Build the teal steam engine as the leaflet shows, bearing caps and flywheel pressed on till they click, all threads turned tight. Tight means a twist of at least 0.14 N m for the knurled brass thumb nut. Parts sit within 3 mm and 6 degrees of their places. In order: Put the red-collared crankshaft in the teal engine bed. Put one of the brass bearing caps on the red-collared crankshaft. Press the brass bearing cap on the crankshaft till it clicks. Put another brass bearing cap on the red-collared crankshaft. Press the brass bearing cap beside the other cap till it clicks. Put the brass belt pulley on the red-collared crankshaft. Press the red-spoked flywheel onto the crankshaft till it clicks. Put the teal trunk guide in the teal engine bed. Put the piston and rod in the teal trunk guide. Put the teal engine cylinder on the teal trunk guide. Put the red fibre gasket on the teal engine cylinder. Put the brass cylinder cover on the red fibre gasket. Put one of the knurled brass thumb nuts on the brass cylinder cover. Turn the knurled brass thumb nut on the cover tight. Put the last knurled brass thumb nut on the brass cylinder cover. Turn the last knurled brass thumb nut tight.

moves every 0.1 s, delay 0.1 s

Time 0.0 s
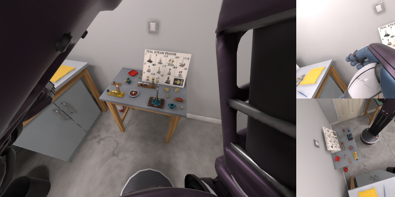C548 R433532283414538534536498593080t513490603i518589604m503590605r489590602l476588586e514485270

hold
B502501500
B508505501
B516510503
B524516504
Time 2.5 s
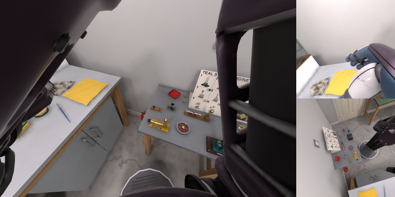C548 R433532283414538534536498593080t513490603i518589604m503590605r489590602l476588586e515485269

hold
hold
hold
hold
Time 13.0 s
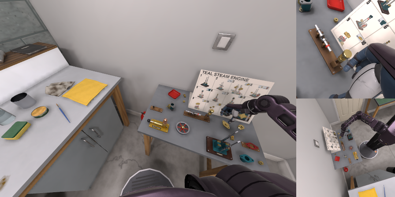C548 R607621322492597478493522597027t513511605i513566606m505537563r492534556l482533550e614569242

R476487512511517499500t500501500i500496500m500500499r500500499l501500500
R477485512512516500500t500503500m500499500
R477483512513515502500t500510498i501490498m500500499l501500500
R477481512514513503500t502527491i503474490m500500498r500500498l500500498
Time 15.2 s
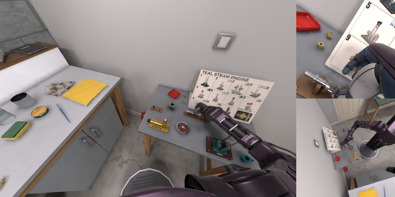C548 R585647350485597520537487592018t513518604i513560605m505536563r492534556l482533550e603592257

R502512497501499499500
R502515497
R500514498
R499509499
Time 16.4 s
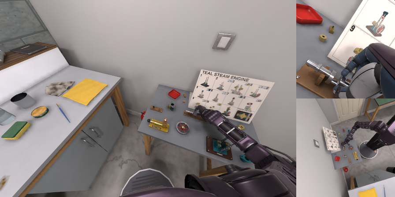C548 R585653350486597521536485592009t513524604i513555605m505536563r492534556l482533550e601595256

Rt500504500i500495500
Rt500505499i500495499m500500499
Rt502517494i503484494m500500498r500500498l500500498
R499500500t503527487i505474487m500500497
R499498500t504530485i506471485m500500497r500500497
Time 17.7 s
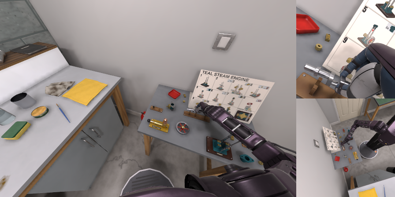C548 R585644350486597521536485592003t511528604i514551605m505536555r492533550l482533545e604590256

R502491490500500501500t507530485m500501499r500501498l500501499
R505481480500501501500
R507471470500501501500e519466476
R508465464501501502500e516469466
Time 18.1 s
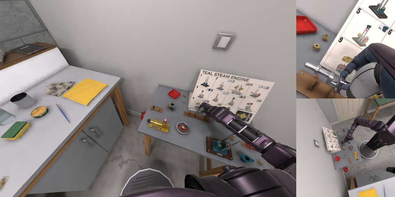C548 R587639345485597521537486592004t513528604i514551605m505537553r492534548l482534544e607586253

R508461461501501502500e511478456
R509461460501502502500m500501499r500501499l500501499e503490451
R510460459e494505447
R511460459500502501500e486516448
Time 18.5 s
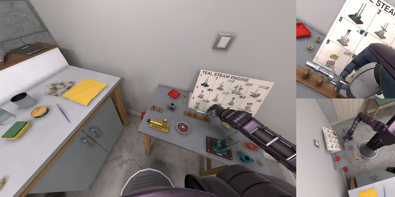C548 R590624329483596523540485591004t513528604i513551605m505538553r492535547l482535543e611577237

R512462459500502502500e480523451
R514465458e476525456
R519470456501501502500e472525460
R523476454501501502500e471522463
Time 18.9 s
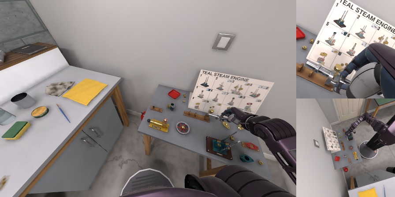C548 R596609313481595524542486590004t513528604i513551605m505538552r492535547l482535543e604585218

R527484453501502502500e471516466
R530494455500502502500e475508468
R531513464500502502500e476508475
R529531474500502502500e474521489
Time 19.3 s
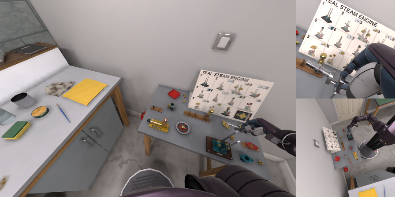C548 R607604294479594526544485588004t514528604i513551605m505538552r492535547l482535543e593591203

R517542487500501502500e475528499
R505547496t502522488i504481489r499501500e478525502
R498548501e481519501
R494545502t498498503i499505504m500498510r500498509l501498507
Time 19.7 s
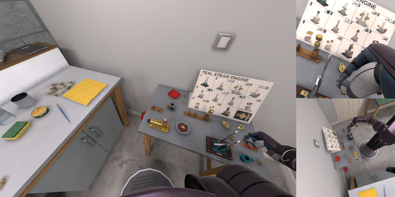C548 R613621289477594526546486588000t515536602i515543602m505538552r492536547l482535543e583600201

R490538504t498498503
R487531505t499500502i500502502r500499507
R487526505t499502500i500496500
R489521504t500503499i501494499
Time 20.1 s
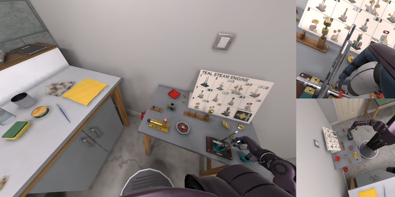C548 R610636291477594526546486588000t513535604i514547606m505536562r492534555l482533550e577606202

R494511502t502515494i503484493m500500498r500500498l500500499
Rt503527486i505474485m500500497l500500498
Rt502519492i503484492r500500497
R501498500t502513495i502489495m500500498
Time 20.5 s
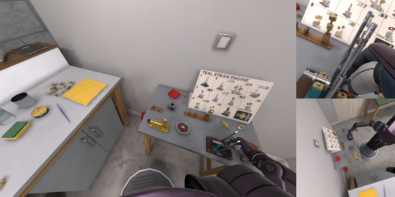C548 R608641291477594526546486588000t511537604i514543605m505536560r492534554l482533548e574609202

R507493498t503504498i501497498m499500500r500500499
R514488495t502490500i499508500m500500502r500500502l500500501
R517485494t501482500i499515501m500500503r500500502
R516486494i498515501
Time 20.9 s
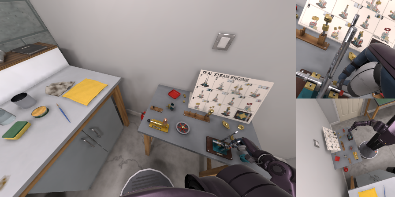C548 R612638290477594526546486588000t512533603i514547605m505536560r492534554l482533548e576607202

R509492497i499510501r500500501l500500501
R503497499t500496500r500500501l500500501
hold
Rt500500501
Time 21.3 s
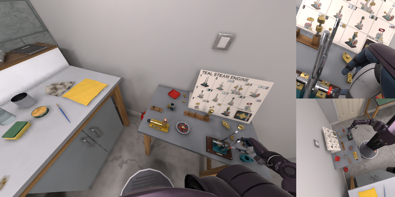C548 R615635288477594526546486588016t512519604i513560606m505536562r492534555l482533550e579604201

hold
Rt500501500
hold
R499500502
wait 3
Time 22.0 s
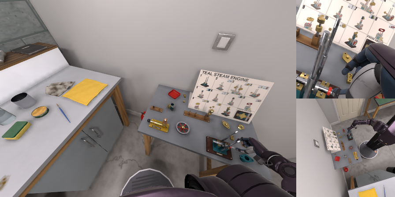C548 R616635289477594526546486588015t512520604i513560606m505536562r492534555l482533550e579605201

R514506515499496504500t500493501i499508500
R529514529498492508500t500491501i499510500
R536522536498490511500t500492500
R533527533498490511500i500503500
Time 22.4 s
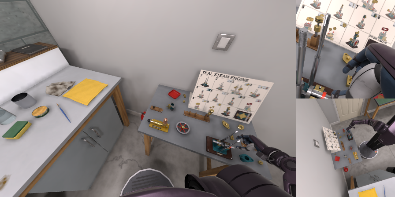C548 R621637294471593524542490590023t512515605i512566606m505536562r492534555l482533550e587604209

R527528528498490509500
R523528524498491508500
R517522518499494506500i500499499
R509511508
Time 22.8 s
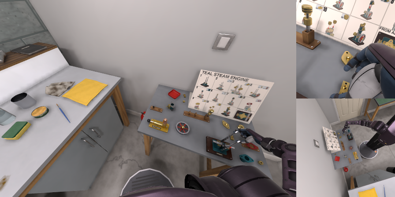C548 R632649306454588516529497596029t512511604i512569606m505536562r492534555l482533550e598601233

R502503501
hold
hold
R499508500
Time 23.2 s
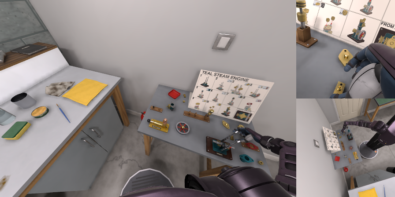C548 R635651308452586515527498596028t512511604i512568605m505536562r492534555l482533550e599600240

R499515500
R499519500
R499518499
R499511500
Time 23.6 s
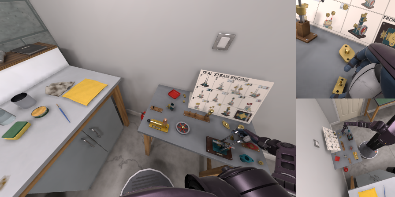C548 R635657308452586515527498596028t512511604i512568605m505536562r492534555l482533550e599601243

R498504500499500499500
hold
Rt500505500i501495500
Ri500495500
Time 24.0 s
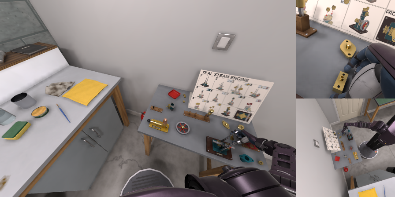C548 R635659308453587514527499596028t513511604i512568605m505536562r492534555l482533550e598601245

R499500500i500495500
Rt500504500i500495500
Rt499504500i500495500
Rt499504500
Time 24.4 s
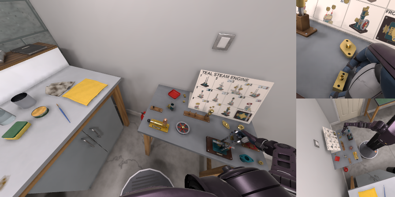C548 R635659307453587514527499596023t514514604i512562605m505536562r492534555l482533550e598601245

Rt499504500i500495500
Rt499505500i500495500
Rt499502500i501500500
Rt499508498i501493498
Rt500516496i502486495m500500498r500500498l500500498
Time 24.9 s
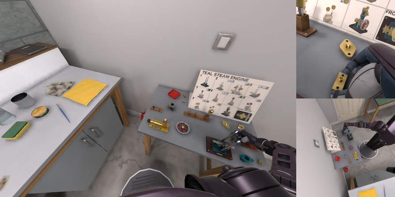C548 R635659307453587514527499596018t514516605i513558606m505536562r492534555l482533550e598601245

Rt501522494i503480493m500500497l501500498
R498499500t500514497i502487497r500500497
R498492500t500509499i501493499m500500497l501501498
R499485500m500500497r500500498
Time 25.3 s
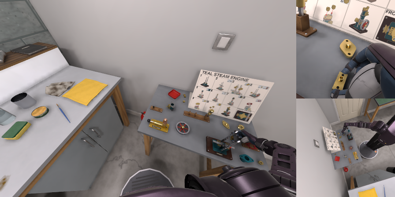C548 R635659307453587514527499596016t514518604i514557605m505536559r492534553l482533548e598601245

R499481500i500491498r500500498l500500498
R498482500m500500497r500500498l500500498
R498488501
Ri501491498m500500498r500500498l500500498
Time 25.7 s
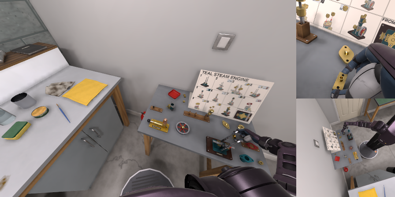C548 R635653307453587514527499596017t513518605i513558605m505536556r492534551l482534546e599600241

hold
R499499500t501509498m500501498r500501498l500501498
hold
hold
hold
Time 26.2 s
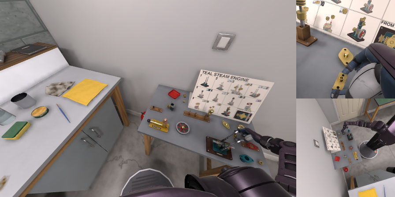C548 R635652307453587514527499596017t513518604i513558605m505537553r492534548l482535543e599600240

Rr500501499
R499499499
hold
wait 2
R492493495
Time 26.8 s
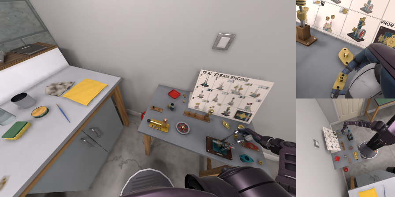C548 R635652307453587514527499596017t513518604i513558605m505537553r492535547l482535543e599600240

R485486488500501500500
R477479479500503500500t501510498r499501500
R472474474499504500500t502512498i502488497
R470471472499504500500t502514497i502486496
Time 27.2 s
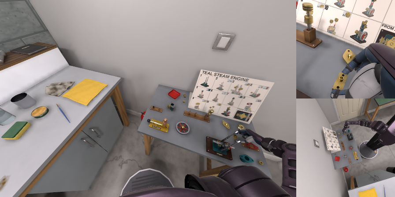C548 R630647303453587515529499596017t513518604i513558605m505537553r492535547l482535543e597601229

R470473473499504501500t501516496i502484495
R470481478499503501500t501518495i503482494
R471491484499503501500t501520494i503481493
R476504494
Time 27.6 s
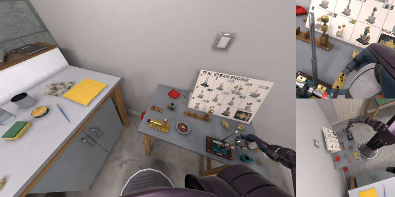C548 R618637292455588516535500594016t514518604i512557605m505537553r491536547l482535543e590600211

R482512501
R490511504t501516496i503484495
Rt500510498i502490498
Rt499508499i501492499
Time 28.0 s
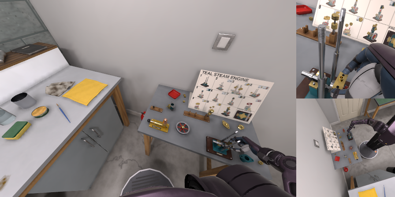C548 R611640291454587517536501593016t514518604i512557605m505537553r491536547l482535543e586603207

Ri501492498
hold
R499501500501499500500t501509498
R500504500503499501500
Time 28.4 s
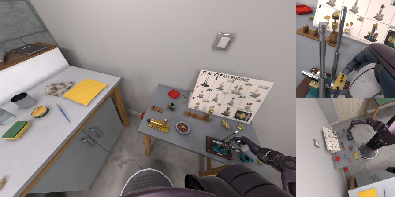C548 R611640291454587517536501593017t513517605i513557605m505537553r491536547l482535543e586603207

R501505500503499501500
R500505500502499501500
R499504500
R499505501
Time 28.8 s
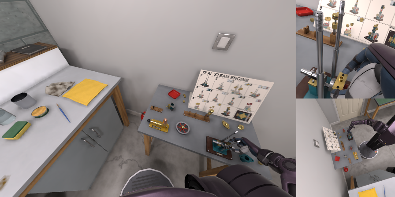C548 R612642291453586519534498594017t514517604i513558605m505537553r491536547l482535543e585604208

R499503501
R499502501
Rt500511498i501490498
Rt500513497i502488497
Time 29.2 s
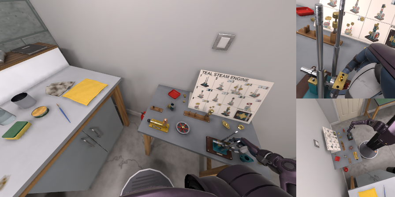C548 R612643291453586519534498594017t515517604i513557605m505537553r491536547l482535543e585605208

Rt500516496i502486496
Rt500519496i502483495
R498498501t500520495i502481494
R498495501i503481494
R499493500
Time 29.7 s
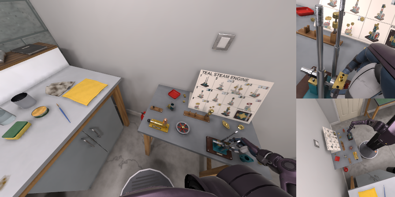C548 R612643291453586519534498594016t514518604i512557605m505537553r491536547l482535543e585604208

R499492500t500514497i502487496
Rt500508498i501492498
R499497501
hold
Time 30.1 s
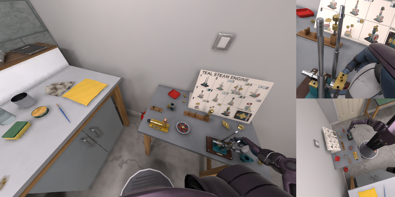C548 R611640291453586519534498594017t514517604i512557605m505537553r491536547l482535543e585604208

hold
hold
R499503501499501501500
R499506502
R499507502
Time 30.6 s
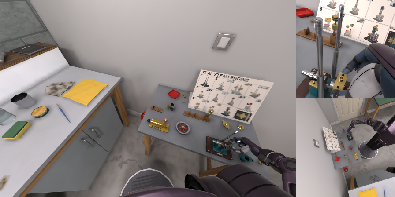C548 R612641291452586519535499594017t514517604i513557605m505537553r491536547l482535543e585604208

R499505501
R499505501
R499504501
hold
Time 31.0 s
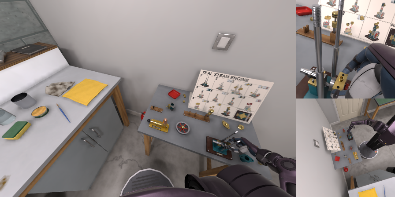C548 R612643291452586519535499594017t514517604i513557605m505537553r491536547l482535543e585604209

R499501500
hold
hold
hold
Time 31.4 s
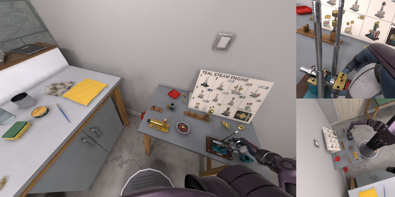C548 R612644291452586519535499594017t514517604i513558605m505537553r491536547l482535543e585605209

Rt500504499i500496499
Rt500499500i500499500
Rt500498500i500502500
Rt500496500i500504500
hold
Rt500498500i500504500
Ri500503500m500499504r500499504l501498502
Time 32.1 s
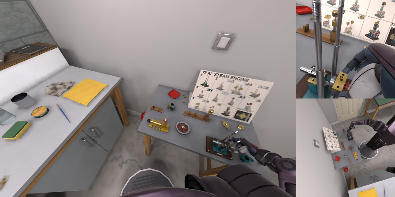C548 R612644291452586519535499594023t513514604i512561605m505537553r491536547l482535543e585605209

Rt499500500m500500505r500499503l500498505
R499497501501501502500m500500505r501497504l500499503
R499493500503501506500i500501500m500500505r500499504l500500502
R500491500505501509500m500500504r500499504l500500501
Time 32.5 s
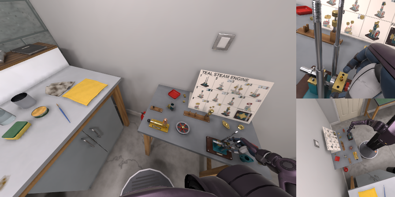C548 R612644291451585519535499593025t513513604i512564605m505537557r491534551l482533546e585605209

R500491500505501510500m500500504r500501503
R500492501504501507500r500500502l500500501
Rl501500501
R499498501501500501500l501500501
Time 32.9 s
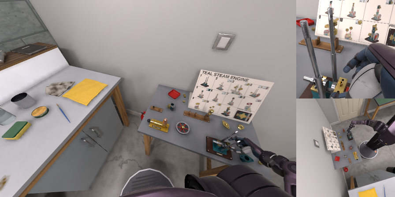C548 R612640291442577525537497593025t513513604i512565605m505537562r492534555l482533547e584605210

Rl500500501
Rt500512500i500488500l500500502
hold
Rt500511500i501489500
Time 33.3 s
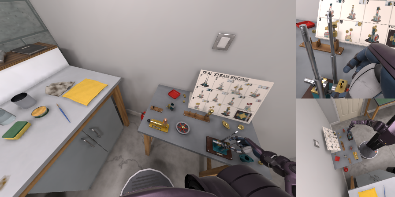C548 R612639291441576526537497593022t513515604i512563605m505537563r492533555l482533549e584606210

Rt500502500
Rt500502500
Rt500498500
Rt501509498i501490497m500500499r500500499l500500499
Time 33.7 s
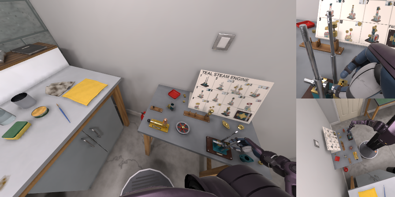C548 R612639291441576526537497593007t513525604i513552605m505537563r492533555l482533550e584606210

Rt500502500i499500500m500499500r500501500l501500500
R499501500t501510498i502490497m500500499r500500499l500500499
R499504500t499497501i499505501m500500501r500500501l500500501
R499506501
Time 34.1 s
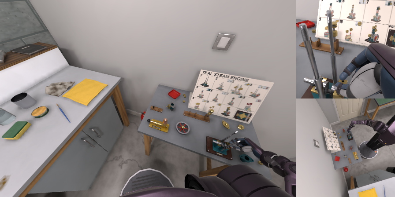C548 R612640291441576526537497593000t513531603i514545604m505537562r492534555l482533549e584606210

R499507501
R499507501
R498508500m500500499
R498508501499500500500t498498501i499502501
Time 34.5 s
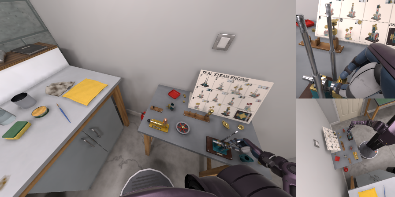C548 R612642291441576526537496593003t515528604i513551605m506537563r492534556l482533550e584606211

Rt498499500i500501500
Rt499506498i501494498m500500499r500500498l500500499
Rt499514495i502487495m500500497l501500498
R497507501t500519493i503482493r500500497
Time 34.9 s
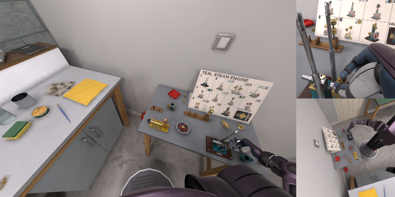C548 R612642292441576526537497593002t516529603i514550604m506537562r492534555l482533550e585606211

R497505500t500524489i504478489m500500497l501500498
R497498502t499520492i502483492m500500497r500500498l501500498
R499489502t497515494i499486493r500500498
R506481498t498511496i501490496m500500497r500500498l500500498
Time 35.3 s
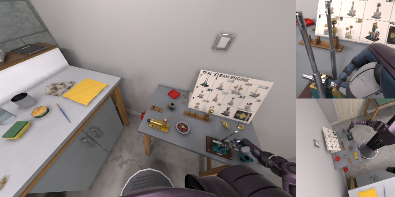C548 R612642291441577526537498593000t515532603i514545603m506537558r492534552l483533547e584606211

R514474495t500508497i499496498r500500498l500500498
R520476492t499492503i496511504m500500505r500500502l500500502e516483498
R522479492t500492502m500500505l500499503e519478497
R515487495i499508502r500500503e514483498
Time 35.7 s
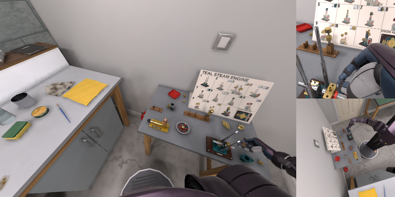C548 R618633289441577526537497593000t513532603i514547604m506537558r492533552l482533547e588602209

Ri499503500m500500503r500500502e506492500
Rl500500501
Rr500500501
Rr500501501
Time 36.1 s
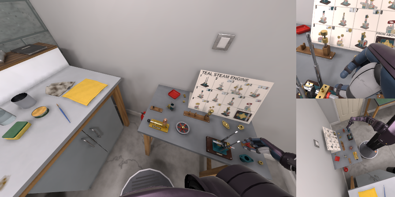C548 R621631288441577526537497593005t513527604i513552605m506537562r492533554l482532549e592598208

Rl500501501
hold
R499500501
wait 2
R492507503t499493500i499507500
R486513505t499487500i499513500
R482517507499499500500t500488500
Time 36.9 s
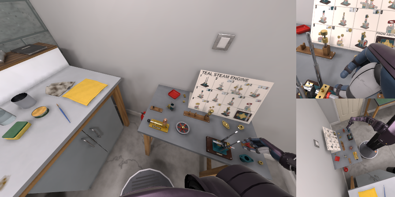C548 R620632288441576526537497593007t513525604i513553605m506537563r492534555l482533550e591598209

R483516507i500507500
R485517506
R488516504
R491516503
